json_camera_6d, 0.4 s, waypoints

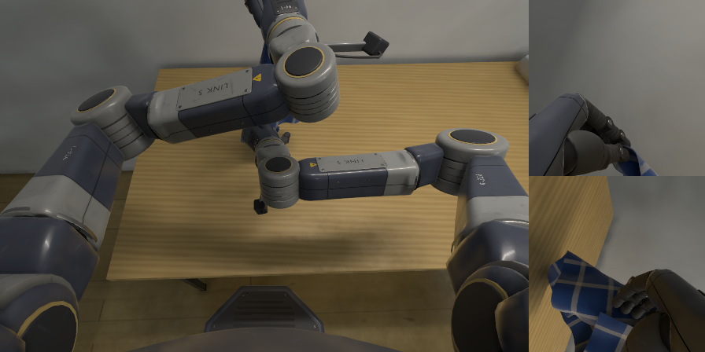R 21 -112 624, 46 -39 79, -85 -46 27, 56, tips 15 11 124, 21 82 125, 4 82 125, -12 83 122, -28 85 109. L 21 -289 447, -13 -38 92, 17 90 39, 0, tips 15 -44 125, 22 -54 127, 4 -48 125, -12 -47 122, -28 -49 109. Base. Head 0 60. Camera 1478, 0 -49 -87
{"right": {"position": [0.021, -0.112, 0.624], "rotation": [-0.260, 0.797, 0.545, -0.846, -0.460, 0.269], "gripper": 0.056, "thumb": [0.015, 0.011, 0.124], "index": [0.021, 0.082, 0.125], "middle": [0.004, 0.082, 0.125], "ring": [-0.012, 0.083, 0.122], "little": [-0.028, 0.085, 0.109]}, "left": {"position": [0.021, -0.289, 0.447], "rotation": [0.977, -0.206, 0.053, 0.169, 0.904, 0.394], "gripper": 0.000, "thumb": [0.015, -0.044, 0.125], "index": [0.022, -0.054, 0.127], "middle": [0.004, -0.048, 0.125], "ring": [-0.012, -0.047, 0.122], "little": [-0.028, -0.049, 0.109]}, "base": [0.000, 0.000, 0.000], "head": [0.000, 1.050]}

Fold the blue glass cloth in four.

{"right": {"position": [0.025, -0.125, 0.634], "rotation": [-0.260, 0.797, 0.545, -0.847, -0.459, 0.268], "gripper": 0.056, "thumb": [0.015, 0.011, 0.124], "index": [0.021, 0.082, 0.125], "middle": [0.004, 0.082, 0.125], "ring": [-0.012, 0.083, 0.122], "little": [-0.027, 0.085, 0.109]}, "left": {"position": [0.021, -0.289, 0.446], "rotation": [0.977, -0.206, 0.053, 0.169, 0.903, 0.395], "gripper": 0.000, "thumb": [0.021, -0.087, 0.101], "index": [0.019, -0.029, 0.114], "middle": [0.005, -0.036, 0.119], "ring": [-0.012, -0.047, 0.122], "little": [-0.028, -0.049, 0.109]}, "base": [0.000, 0.000, 0.000], "head": [-0.001, 1.051]}
